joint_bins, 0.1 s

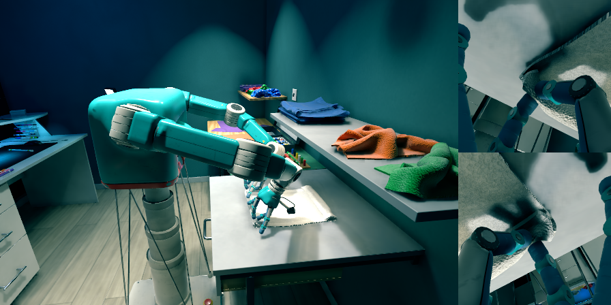R joints 73 33 -91 74 111 -84 -140, 386 -154 781, -55 0 -84, -83 -17 54, 0, tips 0 -13 121, 75 0 122, 0 0 123, -83 0 119. L joints 77 18 -93 61 -65 85 42, 389 64 780, -55 0 -84, 82 -17 -54, 0, tips 0 9 119, 75 0 122, 0 -4 117, -83 0 119. Torso joints 434. Base. Camera 267 -899 1298, 4 94 -33, 100 -5 -3

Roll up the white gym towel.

128 127 128 127 128 128 127 0 128 128 128 128 128 128 128 128 128 128 128 128 128 127 128 126 128 128 127 0 128 127 128 128 128 128 128 128 128 127 128 127 128 128 128 128
